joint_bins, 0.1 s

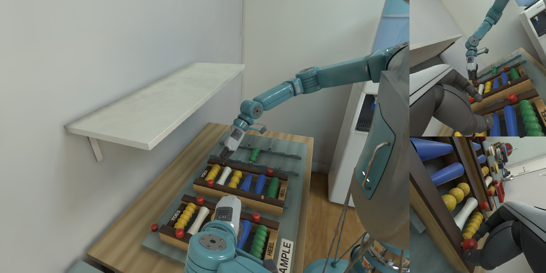R joints 74 30 -87 81 79 -32 -52, 582 -53 92, 47 3 -88, -1 100 3, 8, tips 15 30 124, 15 61 126, 6 45 63. L joints 33 71 -38 97 134 -60 -73, 419 283 170, -2 -44 -90, -32 86 -41, 17, tips 15 -25 124, 16 -70 126, 6 -43 74. Torso joints 303. Base. Camera 315 623 618, 39 -77 -50, -91 -42 -6

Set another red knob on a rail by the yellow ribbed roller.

127 127 128 126 129 129 126 0 128 128 128 128 128 128 128 128 128 128 128 128 128 128 128 128 45 128 128 128 128 128 128 128 128 128 128 128 128 128
